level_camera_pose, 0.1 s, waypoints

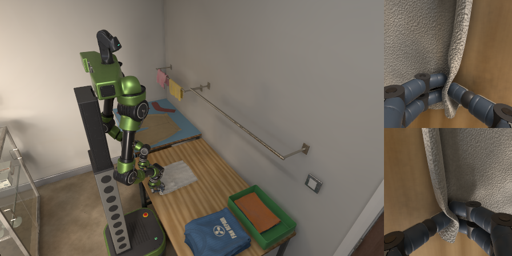R -208 1329 1193, 28 93 25, 82 -37 45, 0, tips 0 -5 139, 12 9 143, -12 10 143. L -311 1329 1378, 36 93 9, -82 36 -45, 0, tips 0 7 140, 12 -9 143, -12 -11 144. Base. Camera 1349, 1 54 84, 100 -3 0
R448832548528593525582463545000t500500500i500500500m500500500 L422832594536593509418536455000t500500500i500500500m500500500 B500500500

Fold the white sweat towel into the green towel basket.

R448832548537588529578454542000t500520489i500481492m500481491 L423832595545588514422546457000t500479489i500518492m500520491
